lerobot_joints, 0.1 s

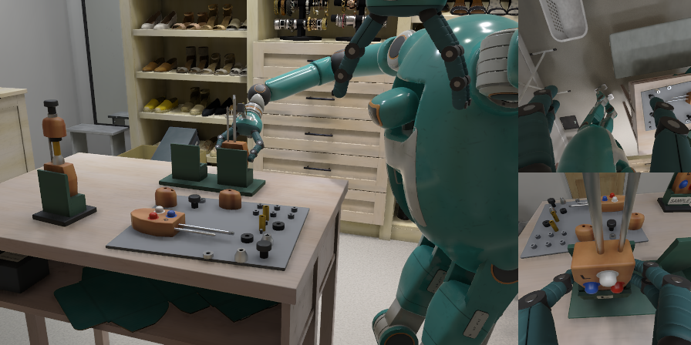R joints 37 80 -41 95 133 -44 17, 488 -294 92, 33 73 -60, 91 -41 0, 72, tips 0 -47 145, 12 42 146, -12 43 147. L joints 107 113 -67 111 -62 112 -7, 301 437 380, -1 0 -100, 82 -58 -1, 126, tips 0 75 145, 12 -74 147, -12 -74 147. Torso joints 473. Base. Camera 508 1016 466, -6 -95 -31, -100 6 0
{"right_j1.pos": 36.7, "right_j2.pos": 80.4, "right_j3.pos": -41.2, "right_j4.pos": 94.8, "right_j5.pos": 133.2, "right_j6.pos": -44.1, "right_j7.pos": 16.7, "right_grip.pos": 57, "right_thumb_x.pos": 0.0, "right_thumb_y.pos": -47.0, "right_thumb_z.pos": 145.4, "right_index_x.pos": 11.5, "right_index_y.pos": 42.4, "right_index_z.pos": 146.5, "right_middle_x.pos": -11.5, "right_middle_y.pos": 42.6, "right_middle_z.pos": 146.5, "left_j1.pos": 107.2, "left_j2.pos": 113.0, "left_j3.pos": -66.7, "left_j4.pos": 111.0, "left_j5.pos": -62.1, "left_j6.pos": 111.5, "left_j7.pos": -7.1, "left_grip.pos": 100, "left_thumb_x.pos": 0.0, "left_thumb_y.pos": 75.1, "left_thumb_z.pos": 145.4, "left_index_x.pos": 11.5, "left_index_y.pos": -74.0, "left_index_z.pos": 146.6, "left_middle_x.pos": -11.5, "left_middle_y.pos": -74.0, "left_middle_z.pos": 146.6, "t1.pos": 472.8, "forward.pos": 0.0, "left.pos": 0.0, "turn_left.pos": 0.0}

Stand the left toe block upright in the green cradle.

{"right_j1.pos": 35.9, "right_j2.pos": 82.6, "right_j3.pos": -39.1, "right_j4.pos": 95.4, "right_j5.pos": 135.0, "right_j6.pos": -45.7, "right_j7.pos": 15.8, "right_grip.pos": 69, "right_thumb_x.pos": 0.0, "right_thumb_y.pos": -56.0, "right_thumb_z.pos": 145.4, "right_index_x.pos": 11.5, "right_index_y.pos": 52.4, "right_index_z.pos": 146.5, "right_middle_x.pos": -11.5, "right_middle_y.pos": 52.6, "right_middle_z.pos": 146.5, "left_j1.pos": 107.2, "left_j2.pos": 113.0, "left_j3.pos": -66.7, "left_j4.pos": 111.0, "left_j5.pos": -62.1, "left_j6.pos": 111.6, "left_j7.pos": -7.1, "left_grip.pos": 100, "left_thumb_x.pos": 0.0, "left_thumb_y.pos": 75.1, "left_thumb_z.pos": 145.4, "left_index_x.pos": 11.5, "left_index_y.pos": -74.0, "left_index_z.pos": 146.6, "left_middle_x.pos": -11.5, "left_middle_y.pos": -74.0, "left_middle_z.pos": 146.6, "t1.pos": 473.0, "forward.pos": 0.0, "left.pos": 0.2, "turn_left.pos": 0.0}
